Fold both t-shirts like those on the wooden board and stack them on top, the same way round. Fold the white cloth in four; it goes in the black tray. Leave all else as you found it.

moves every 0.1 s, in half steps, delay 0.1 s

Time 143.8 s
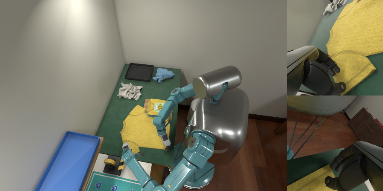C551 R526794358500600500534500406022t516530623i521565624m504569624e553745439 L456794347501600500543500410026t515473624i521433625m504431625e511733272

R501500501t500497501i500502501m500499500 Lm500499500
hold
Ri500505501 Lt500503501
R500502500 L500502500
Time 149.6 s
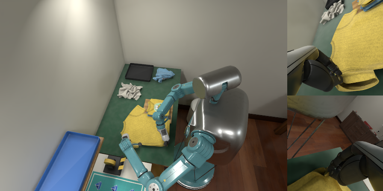C551 R525792364503599489527488404000t515548621i523553624m504555624e556745448 L456782360501600495534495406000t516458623i521445625m503451622e504734280

R501498507493502499500 L503482528496506499500
R500498506496502499500 L503488523497504500500
L503494514497502500500t503470484
R501500501
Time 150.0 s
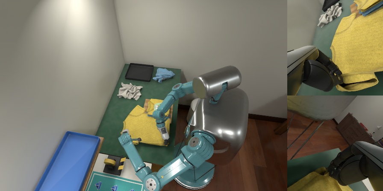C551 R525792365504599484525484405000t515548621i523553624m504555624e558746451 L456779365502600492531492405000t516457623i521445625m504451623e500734286

hold
hold
Li498525488
hold
hold
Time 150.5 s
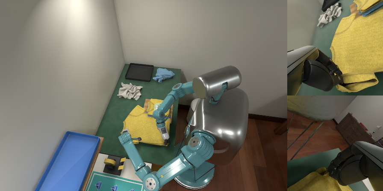C551 R525792365504599484525484404000t515548621i523553624m504555624e558746451 L457779366502600491530491405000t517457623i522445626m504451623e500734287

Lt503469484m501507497
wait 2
Lt502469483i496526487
R500500500497502500500 L500500503500502500500m500507496
R501498504494504500500 L501496513497504500500
R501496510493504499500 L502494524493508499500
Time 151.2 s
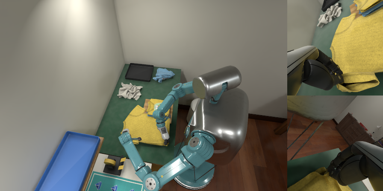C551 R525792365504599484525483404000t515548621i523553624m504555624e558746451 L457779366502600491530491405000t518457623i523445626m505452623e500734287

R503494514489506497500 L503492537491510497500
R503494517486510497500 L506494545489512497500
R504496518486510497500 L507494547489514497500
R504496518486510497500 L507496547489514497500
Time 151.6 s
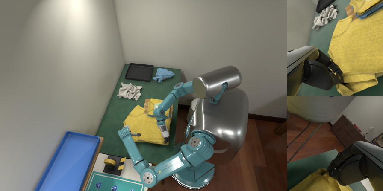C551 R526790368505597476520476405000t515548621i523553624m504555624e562748455 L457778372503599485523485404000t517457623i522445626m504454622e496734295

R504498518486510497500 L506498545489514497500
R506500517487510499500 L504500544487514499500
R504500516487512499500 L504502544487514499500
R504502516489512500500 L507508544487514499500
